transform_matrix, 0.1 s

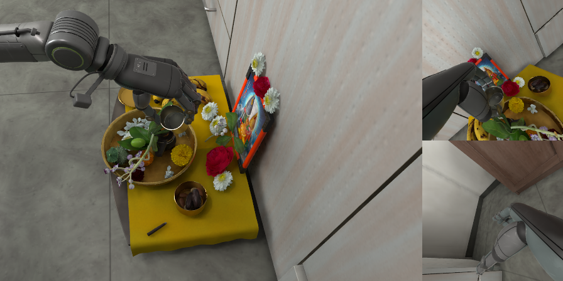R 449 -467 335, 98 13 -12, 9 -94 -34, 114, tips 18 -13 147, 25 124 148, 5 125 149, -15 125 145, -33 123 122. L 548 479 231, 25 2 -97, -96 16 -24, 44, tips 18 -25 148, 25 -88 149, 5 -87 149, -15 -82 145, -32 -84 130. Camera 502 21 803, 17 56 -81, 98 -17 9
right matrix: 0.159 0.086 0.983 0.449 -0.320 -0.938 0.134 -0.467 0.934 -0.336 -0.122 0.335; gripper: 0.114; thumb: 0.018 -0.013 0.147; index: 0.025 0.124 0.148; middle: 0.005 0.125 0.149; ring: -0.015 0.125 0.145; little: -0.033 0.123 0.122
left matrix: -0.154 -0.956 0.251 0.548 -0.986 0.164 0.021 0.479 -0.061 -0.245 -0.968 0.231; gripper: 0.044; thumb: 0.018 -0.025 0.148; index: 0.025 -0.088 0.149; middle: 0.005 -0.087 0.149; ring: -0.015 -0.082 0.145; little: -0.032 -0.084 0.130

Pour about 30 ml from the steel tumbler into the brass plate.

right matrix: 0.158 0.087 0.984 0.449 -0.321 -0.938 0.134 -0.467 0.934 -0.337 -0.121 0.335
left matrix: -0.154 -0.956 0.251 0.548 -0.986 0.164 0.021 0.479 -0.061 -0.245 -0.968 0.232; gripper: 0.029; thumb: 0.020 -0.044 0.144; index: 0.024 -0.075 0.147; middle: 0.005 -0.080 0.148; little: -0.032 -0.085 0.130
